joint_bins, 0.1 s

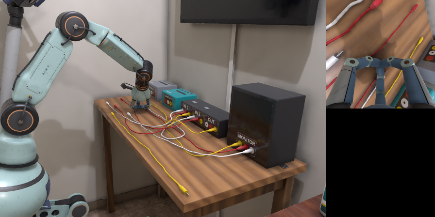R joints -4 15 101 43 51 -44, 511 169 16, 8 55 -83, 92 27 27, 0, tips 0 -9 134, 5 3 133, -7 3 134. Torso joints 24. Base. Camera 45 -1046 436, 42 85 -31, 90 -44 1

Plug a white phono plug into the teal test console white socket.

128 128 128 128 128 128 21 128 123 129 133 131 129 123 131 129 128 128 128 128
